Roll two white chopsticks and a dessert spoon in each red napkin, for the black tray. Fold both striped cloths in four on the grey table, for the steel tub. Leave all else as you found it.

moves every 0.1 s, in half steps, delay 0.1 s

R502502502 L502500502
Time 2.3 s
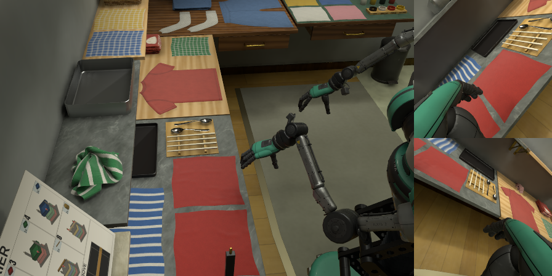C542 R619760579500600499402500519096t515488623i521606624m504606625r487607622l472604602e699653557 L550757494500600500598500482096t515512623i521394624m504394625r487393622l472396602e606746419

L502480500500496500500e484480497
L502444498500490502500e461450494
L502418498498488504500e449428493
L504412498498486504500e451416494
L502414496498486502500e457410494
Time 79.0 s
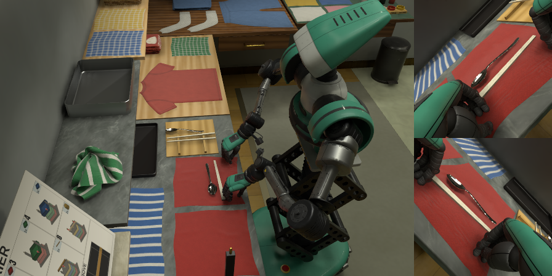C542 R528805546499600500404499471000t514559618i522548624m504546625r487547622l473549610e580746636 L528804498500600501599500489016t515469624i521438626m504438625r488437622l473435609e580733415

Ri497482491 L502508500t500498500m500501500r500504500l500504500
L502510500t500492498i500505499m500501500r500507500l500506500
R502502500i497482491m502490494 Lt501487496i500507498m500503499
Rt506520487 L504510500t501486496i500507498
Lt502485494i500508497m500504498r500502500l500502500
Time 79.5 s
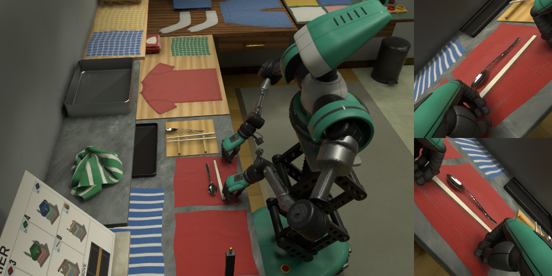C542 R529805546499600500404499471000t513560618i522549625m503546625r487547622l473549610e580746636 L528805498499600501599501489002t516459622i521444624m504441624r488444622l473442609e580733415

Lt501488495i500507498
Rm502491495 Lt502481491i499511496m500504498
L504508500t503481491m500504499r500501500l500501500
L502510500t504475486i499516493m500505498
Lt505474485i499518492m501506498r500501500l500501500
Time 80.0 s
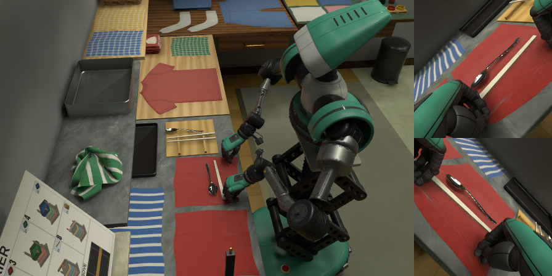C542 R528805546499600500404499471000t515561618i522549625m504544624r487547622l473549610e580746636 L528805498499600501599501489000t515455621i521444624m504445623r488446622l472444609e580733415

Rt505519487 Lt505473485m501506498r500501500l500501500
Lr500502500l500502500
Li499518492m500506498
Li500519492m500507498
Lt506474485
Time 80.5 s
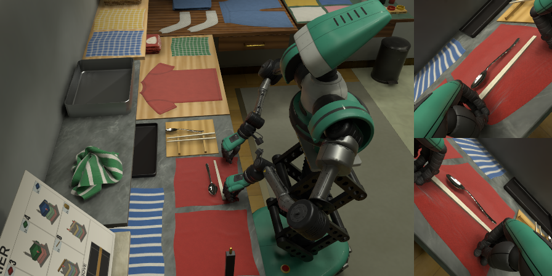C542 R528805546499600500404499471000t514561618i522548625m505541622r487547622l473549610e580746636 L528805498499600501599501488000t512454621i518444624m504445623r488447622l472445610e580733415

Lt508473485
Li503519492r500501500l500501500
Lt508472484m501507497
Li501520492
Lm501508496r500501500l500501500
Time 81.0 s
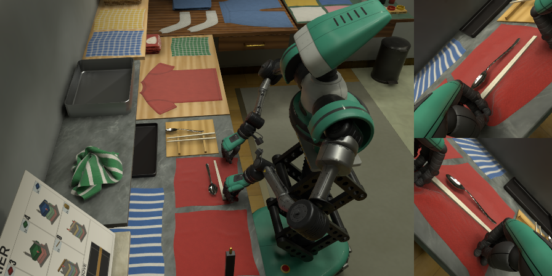C542 R528805546499600500404499471000t514561618i522548625m505541622r487547622l473549610e580746636 L527805498499600501599501489000t514453621i523446624m503446624r488448622l472446609e580733415

Lt505472484r500501500
Rt501487505i498500500m499508503r500504500l500504500 Li497518491m501509496l500501500
Rt505516490i497483492m500496498r500500499l500500499 Lr500501500
Rt505519487i497481490 Lt506471483
Ri497480490m500496498r500498500l500498500 Ll500501500
hold
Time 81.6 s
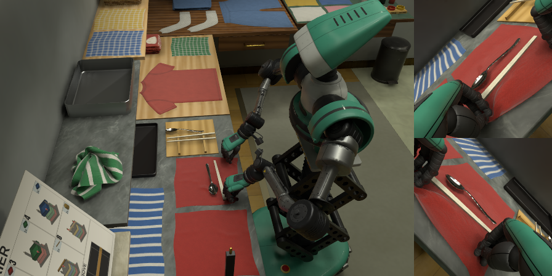C542 R528805546499600500404499471000t515559618i522549625m505539621r487547621l473549609e580746636 L527805498499600501599501489000t515453621i524448624m504446624r488450622l472448609e580733415

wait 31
Rt505518488i497482491m500497499
Rt505519487
Lt505472484i495517492
Rt502491504i499497499m499507503r500502500l500501500 Lt504477488i496514494m501507497
Rt501489506i500499499m498510503r500504500l500504500 Lt504481491i496512495m501506498
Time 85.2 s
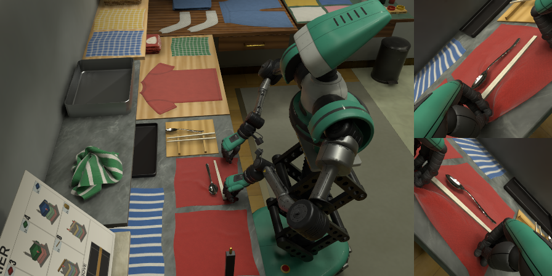C542 R528805546499600500404499471000t514560618i522549625m505539621r487547622l473548609e580746636 L527805498499600501599501489000t515453622i524448625m504446624r488450622l472448610e580733415

Rt503506497i499489494m499501500r501500500l499500500 Lt503483492i496510495
Rt505520488i497481490m500497499r500499500 Lt503485493i496509496m500505498r500501500
Rt506520486m501495499l500498500 Lt503487494
Ri495486493 Lt503488495i498509497
Ri497485492m500495497 Lm501504498
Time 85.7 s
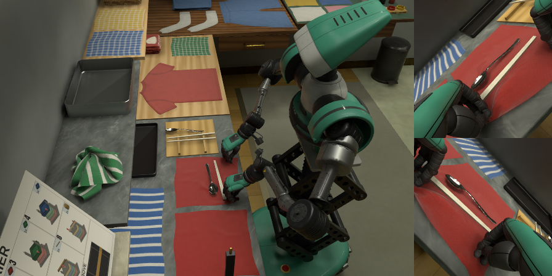C542 R528805546499600500404499471000t514563617i522546623m505541622r487547622l472549609e580746636 L528805498499600501599501488000t513453622i521447625m503445625r488451622l472448610e580733415

Rt501488506i500501500m499508502r500504500l500504500 Lt503489495
Rt501486507i500502500m499509502
Rt500487507i500501499m498509503r500503500 Lt504489495i499508496
Rt500488506i500499498m498508503
Rt499479507i501503499m498509503 Li500507497
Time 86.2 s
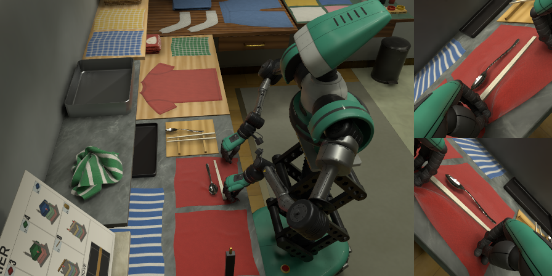C542 R528805546499600500404499471000t513562618i522548623m504543621r487551622l473553609e580746636 L527805498499600501599501488000t513454622i521448625m504445625r488451622l472448610e580733415

Rt499479507m498509503 Lt504489496
Rt499480507i502502499m498508503
R502500500t498481507i502502500r500501500l500501500 Lm500505499
R502496500t497481507i503506502m498509504l500502500
R502492500t497480506i502510502m498513503r500505500l500505500
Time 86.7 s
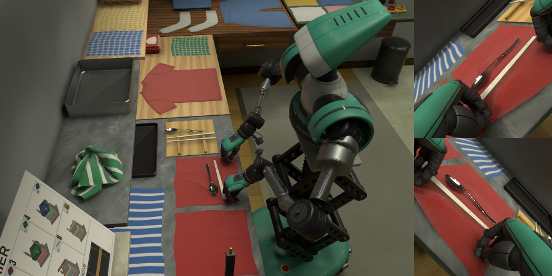C542 R529804546499600500404499471000t514557621i524547620m503546621r487551622l473553609e580746636 L527805498499600501599501489000t513455622i522448625m504445625r488451622l472448610e580733415

R502492500t497480505i502511502m498512503
R504494500t496480506i502507501r500505500l500505500
R506498501500500502500t497480505i502509502m498508502r500504500l500505500
R506502501t497481504i501506501m500508502r500504500
R508502499498500502500t500491500i500505501m499505500r500502500l499504500
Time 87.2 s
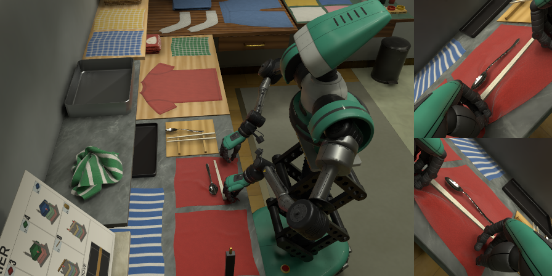C542 R529802546499600500404499471006t511538626i526559622m501558624r487558622l473560609e580746637 L527805498499600501599501488000t513455622i522448625m504445625r488451622l472448610e580733415

R508502499i498502501m501503500r500503500l500502500
R508502499t502496499i498504501m501503500r500504500l500504500
R508500499500500502500t502496499i498503501m501503501r500505500l500504500
R508500499t502494499i499506501m501506501r500507500l500507500
R506502499500500502500i498505501
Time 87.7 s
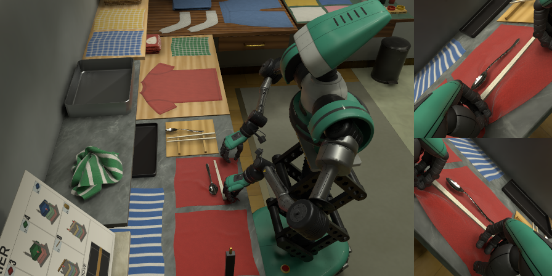C542 R531802546497600499404497471021t513529625i524565624m502565624r487565622l473567609e581746637 L527805498499600501599501488000t513455622i522448625m504445625r488451622l472448610e580733415

Ri498503501
Rt501499500
Rm501500500
hold
R500506500t501500499i499500500
R496510500
R496510500
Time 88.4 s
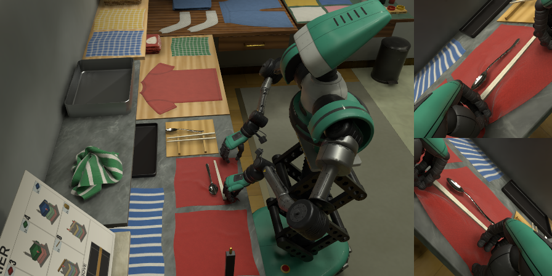C542 R530803546497600499404497471027t515526625i522568625m504568625r487568622l473570609e581746637 L527805498499600501599501488000t513455622i522448625m504445625r488451622l472448610e580733415

hold
hold
hold
R502504500
R502506500
R502508500
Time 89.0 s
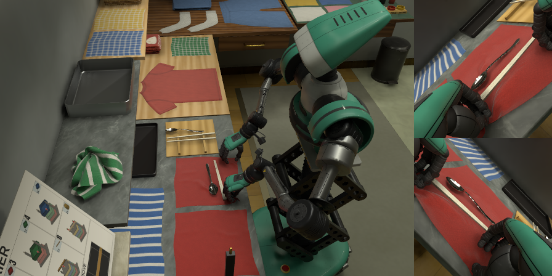C542 R530804546497600499404496471028t515526624i521568625m504568625r487568622l473570609e581746637 L527805498499600501599501489000t513455622i522448625m504445625r488451622l472448610e580733415

R502510500
R502508500
R502508500
R502510502
R502508502
Rt501500501
Rt501500501
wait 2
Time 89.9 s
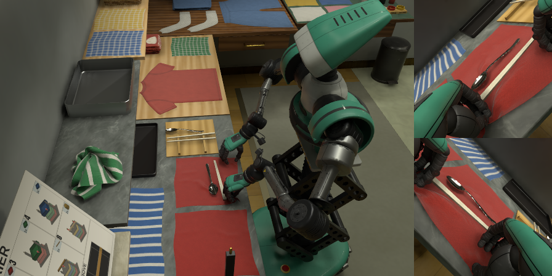C542 R530804546497600499404497471027t515526624i521568625m504568625r487568622l473570609e581746637 L527805498499600501599501489000t513455622i522448625m504445625r488451622l472448610e580733415

Rt501501500i500501500r500499500
Rm500501500r500497500l500497500
R500508500t501506499i500498500m500499500r500496500l500496500
R500506500t501512497i500495499m500498499
Rt502516496i500493499m500496500
Rt501513496i500494498m500496499r500499500l500498500
R502504500t500504499i500497500m500498500r500499500
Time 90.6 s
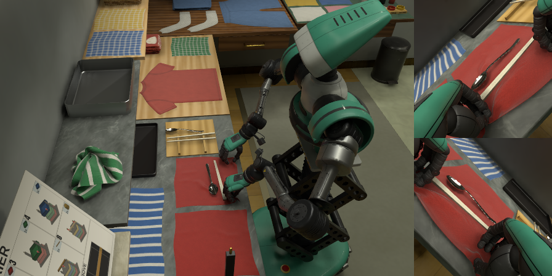C542 R529805546497600499404497471011t516538621i521563624m504566624r487564622l473567609e581747636 L527805498499600501599501489000t513455622i522448625m504445625r488451622l472448610e580733415

R502506500t500498501m500499500r500497500l500497500
R502508500t499495502i500502501
Rt499494502
R504510502i500503501r500499500l500498500
R504508502t499494502i500503501m500501501
Rt500494502i500503501
hold
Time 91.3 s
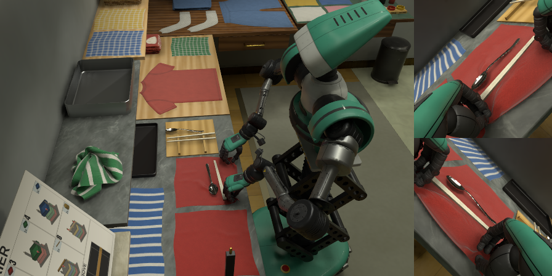C542 R529805546496600499404496471010t516538622i521562624m504564625r487561622l473562609e582747637 L527805498499600501599501489000t513455622i522448625m504446625r488451622l472448610e580733415

R502508502r500499500
Rt500500501i500499500m500499500
Rt500505499i500497500m500498500
R502508500t501508498i500495499m500497499
R500508500t501506498r500499500l499499500
Rt501506499i500495499m500497500r500498500
R502506502t500503499i500497499l500498500
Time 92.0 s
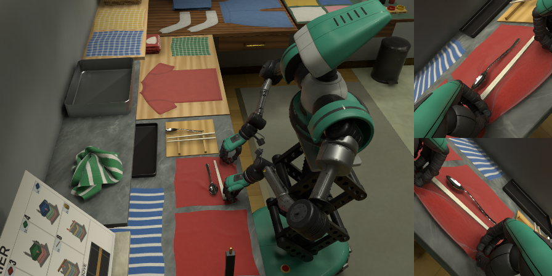C542 R529805546496600499404496471001t516544621i521559624m504561624r487559622l473562609e581747636 L527805498499600501599501489000t513455622i522449625m504446625r488451622l472448610e580733415

Rt500504499i500497499
R502508502t500505498i500496499m500498499r500498500l500498500
hold
R500508502
hold
Ri499496499m500499500
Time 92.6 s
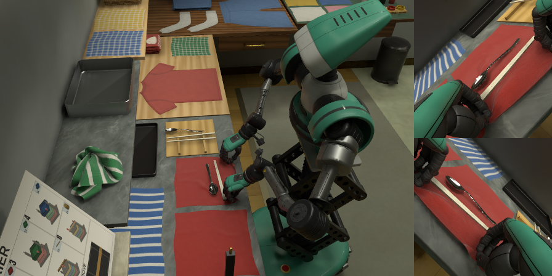C542 R529805546496600499404496471000t516544621i521558624m504558623r487556622l472559609e581747636 L527805498499600501599501489000t513455622i522449625m504446625r488451622l472448610e580733415

R500508500
Rl500499500
R498508502i500496499
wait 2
R500506502i500496499 L504510498
R500500502t501506498 L504504498
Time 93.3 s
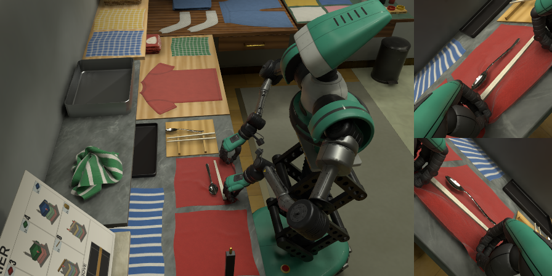C542 R528805546496600499405496471000t516544621i521557624m504558623r487556622l472558609e581747636 L527805498499600501599501489000t513455622i522449625m504446625r488451622l472448610e580733415

R498494502 L502496498
R496486500m500499500r500499500 L500490498
R498484500i500495499l500499500 L498486500l501501500
R496486498502500496500t501506498 L496488500500500498500
R492488499501500494500 L494490501499500494500
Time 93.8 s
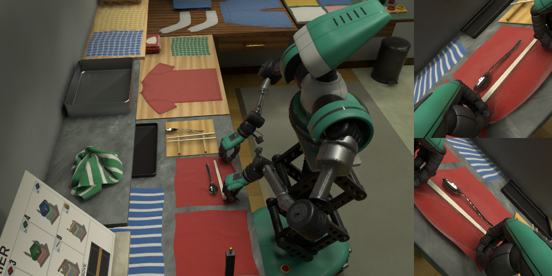C542 R527802546497600499404497471000t516544621i521558625m504557623r487556622l472558609e580746636 L527802497500600501599500489000t513455622i522449624m503445625r488451622l472449610e580732415

R490488499503500492500t501507498i499494498m500499500r500499500 L492490499497500492500
R488488499503500490500l500499500 L492490499497502492500
R490490499503500490500 L492490499497502492500
R490490499503500492500i500493498m500499500r500499500 L492490501499500494500
R490488499503500492500t501507497l500499500 L492490501499500494500
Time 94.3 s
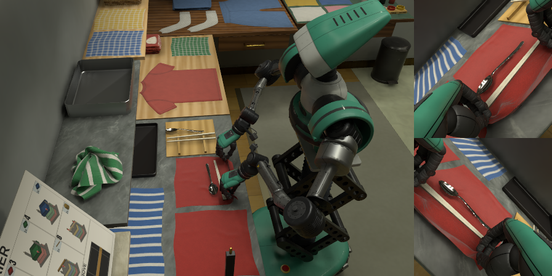C542 R524799546506600502405506471000t515545622i521558625m504556623r487555622l472556609e576746635 L524799497507600499599493488000t513455622i522449624m503445625r488451622l473449609e577730415

R490488499503500492500 L494492501497500492500
Rm500499500r500499500 L496496500
Ri499492497 L500500500
Rt501507497
hold
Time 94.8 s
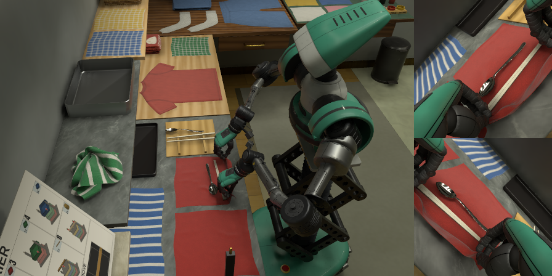C542 R522797545510599504405511471000t515545622i521558625m504555624r487553622l473556609e573746633 L523797497511599498599489489000t513455622i522449624m503445625r488451622l473449609e575729416

hold
R494498501501500494500 L496502496499500494500
R484496501503500490500 L486500495499500488500
R480494502503500488500 L482498496499502486500
R480494502505500486500 L482498496499502486500
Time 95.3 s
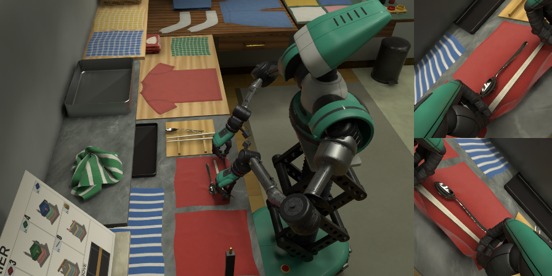C542 R520796546516599505406517471000t515545622i521558625m504555624r487553622l473556609e570746631 L520797496518598498598482488000t513455622i522449624m503445625r488451622l473449609e573728417

R480492502505500486500 L482496496497500488500
R482494502503500488500 L484496495497500488500
R482498502503500488500 L484500497499500486500
R480500498503500488500 L482502500499500488500e472494521
R480502498505500489500 L482504498499500490500
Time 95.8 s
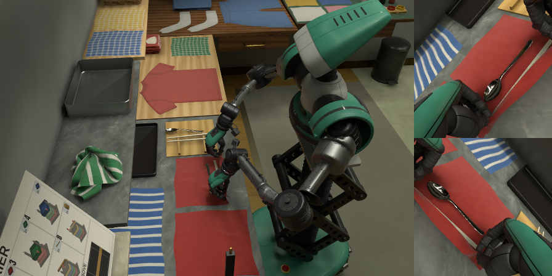C542 R515794546527596508409529471000t515545622i521558625m504555624r487553622l473556609e565746627 L516796496529596496595471489000t513455622i522449624m503445625r488451622l473449609e569727419

R480502498503500490500 L482504498499500488500
R482504500503502490500 L482502498497500488500
R480502498503500490500 L484502499497500490500
R480504498503500490500 L484504499499500490500t504488495
R482502498503500490500 L484504499499500490500
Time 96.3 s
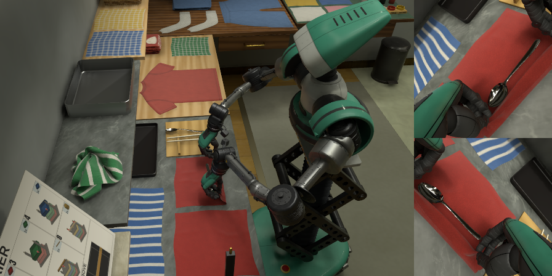C542 R509795545538592512412540473000t515545622i521558625m504555624r487553622l473556609e559747620 L510796495539592495591460489000t513455622i522449624m503445625r488451622l473449609e564726424

R490502499 L490502499499500492500
hold
hold
hold
hold
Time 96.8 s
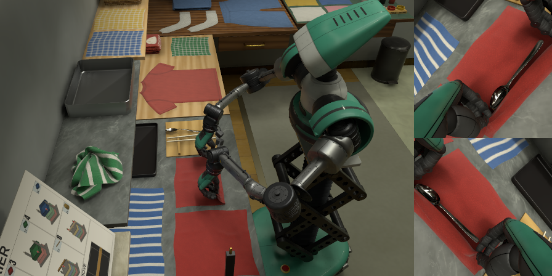C542 R507795545540591513413542473000t515545622i521558625m504555624r487553622l473556609e557747619 L509796495543590495590457489000t513455622i522449624m503445625r488451622l473449609e562726425

R496502500 L498502498
R490504501 L492504499
R488506499 L488504499
R488506499 L488504499
R488504499 L488504499
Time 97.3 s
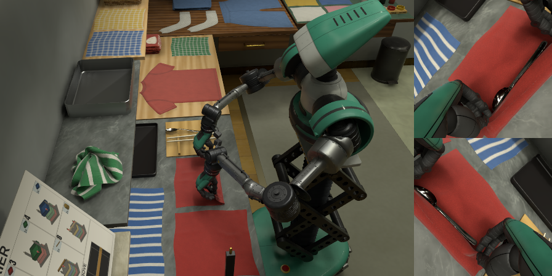C542 R504796545540591513413542473000t515545622i521558625m504555624r487553622l473556609e556747617 L506797495543590495590457489000t513455622i522449624m503445625r488451622l473449609e561726426

R488504499 L488504499
R488506499 L488504499
R488506499 L490504499
R488504499 L490504499
R488504499 L490504499
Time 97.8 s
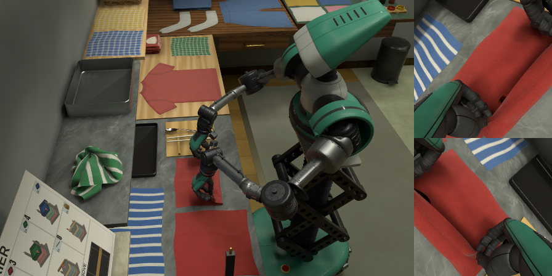C542 R500797544540591513413542473000t515545622i521558625m504555624r487553622l473556609e555747615 L503798494543590495590457489000t513455622i522449624m503445625r488451622l473449609e560727428

R490508499 L490504499
R492510499 L492506501
R492510501 L492508499
R492510501 L494508499
R492510499 L494506499
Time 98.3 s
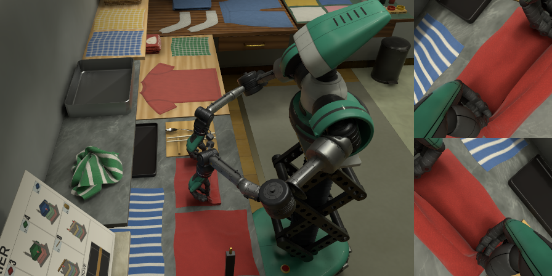C542 R497799544540591513413542473000t515545622i521558625m504555624r487553622l473556609e554747614 L500799494543590495590457489000t513455622i522449624m503445625r488451622l473449609e559727430

R492510499 L492506499
R490510499 L492506501
R492510501 L494506501
R496506500 L496504498
hold
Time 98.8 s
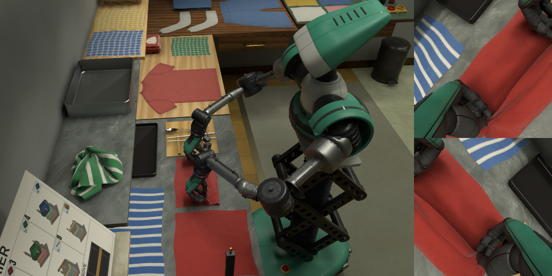C542 R495801544541591513413542473000t515545622i521558625m504555624r487553622l473556609e553747612 L497800494543590495590457489000t513455622i522449624m503445625r488451622l473449609e558728431

hold
hold
hold
R504502502 L504504500
R506506501 L504508502
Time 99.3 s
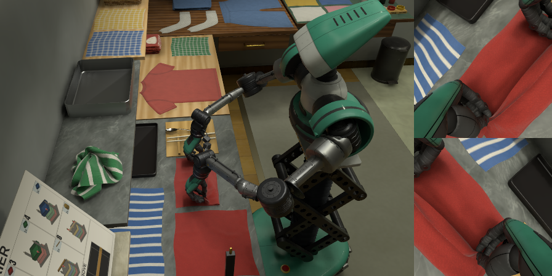C542 R494801544540591513413542473000t515545622i521558625m504555624r487553622l473556609e553747612 L497800494543590495590457489000t513455622i522449624m503445625r488451622l473449609e558728431

R506506499 L506508501
R504506500t501506498i500493498 L506506499
Rt501504499i500494498 L504504500t503493497i499504498m501503498r500498500l499498500
Rt501502500i500495499m500501501 Lt502502500i500498500m501500499r500495500l500495500
R504502502t501501500i500496499l500499500 Lt502508502i500495501m500498500r500492500l500494500
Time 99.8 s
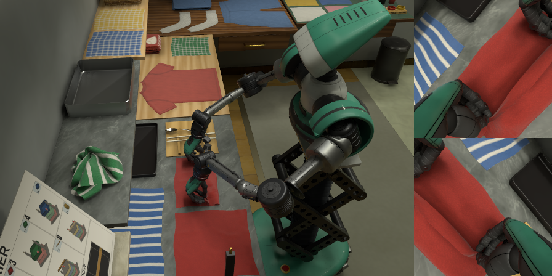C542 R495802544540591513413542473000t515545622i521558625m504555624r487553622l473556609e553748612 L497802494543590495590457489000t513454622i521449624m504445625r488450622l472449609e558728432

Rt500499501i500497499 L504502500t501509502i500495501m500498500l499493500
Rt500498500r500499500 Lt502508502l500495500
Rt500498500 Lt500505501i500497500m500498500r500497500l500495500
Rt500497501i499500500m500501500r500501500l500501500 Lt500503500i500497500m500498500r500497500
Rt500494502i500502501m500503501r500505500l500505500 Lm500498500
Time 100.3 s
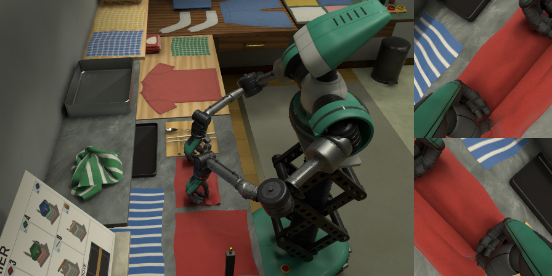C542 R495802544540591513413542473000t515542623i521556625m504556625r487553622l473555609e553748612 L497802494543590495590457489008t515465624i521442625m504442625r488441622l472439609e558729432

Rt500492502i500504501m500503501r500507500l500506500 Ll500499500
Rr500506500l500506500
hold
Rm500501500
hold
Rt500498500i500501500m500502500r500502500l500502500 Lt500503500i500497500m500497500r500497500l500497500
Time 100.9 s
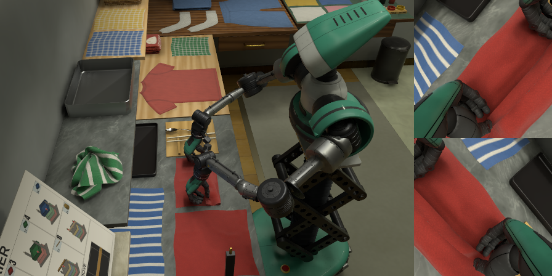C542 R495802544540591513413542473010t515534625i521560626m504560625r487560622l473562609e553748612 L497802494543590495590457489010t515465624i521441625m504441625r488440622l472438609e558729432

Rt500497500i500503500m500503500r500503500l500503500
Lr500498500
hold
Rt500498500i500501500m500501500r500502500l500502500 Lt500503500i500497500m500498500r500498500l500498500
Rt500497500i500503500m500503500r500503500l500503500 Lm500498500
Lm500498500r500498500l500498500
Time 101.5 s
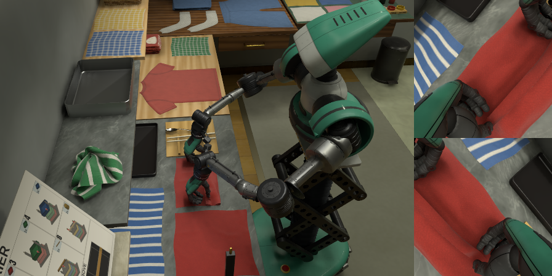C542 R495802544540591513413542473018t515530625i521563626m504563625r487564622l473566609e553748612 L497802494543590495590457489019t515470624i521436625m504437625r488436622l472434609e558729432

Ri500502500
hold
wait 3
R494494499 L494494499
R486488497e476488480 L486490499e482492520
R482486498 L482488500
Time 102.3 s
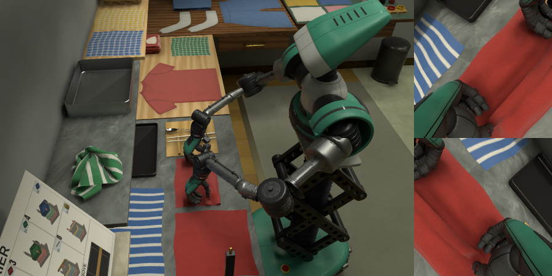C542 R494801544540591513413542473022t515529625i521565626m504565626r487566622l473568609e553748612 L496801494543590495590457489020t515471624i521435625m504436625r488435622l472433609e558728432

R482488502t500499500i500501500m500501500r500501500l500501500 L482488498500500502500m500499500r500499500l500499500
R484484499499500506500 L484484497501500508500
R488482499495500514500t500498500 L488482499501500516500t500502500i500499500m500498500r500498500l500498500
R490482501494500519500 L492482499502500518500
R492482501495500516500i500501500m500501500r500501500l500501500 L492482499502500518500i500498500m500498500r500498500l500498500
